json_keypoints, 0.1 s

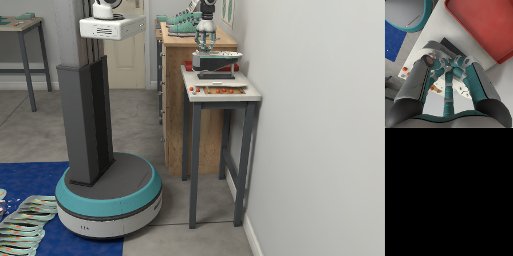R 481 276 976, 0 0 -100, 99 10 0, 20, tips 0 -18 147, 17 -6 147, 11 15 147, -11 15 147, -17 -6 146. Camera 830 -1531 1379, -20 88 -43, 97 23 3
{"arm": {"points": [481.2, 276.7, 1095.9, 461.0, 274.3, 975.9, 501.2, 278.3, 975.9], "thumb": [0.0, -18.3, 146.5], "index": [17.3, -5.8, 146.8], "middle": [10.5, 14.8, 146.8], "ring": [-10.7, 14.7, 147.0], "little": [-17.1, -5.5, 146.4]}}

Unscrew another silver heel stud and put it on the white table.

{"arm": {"points": [481.5, 276.9, 1095.9, 462.2, 283.3, 975.9, 500.2, 269.6, 975.8], "thumb": [0.0, -18.4, 146.5], "index": [17.3, -5.8, 146.5], "middle": [10.4, 15.0, 146.4], "ring": [-10.8, 14.9, 146.5], "little": [-17.8, -5.8, 146.4]}}
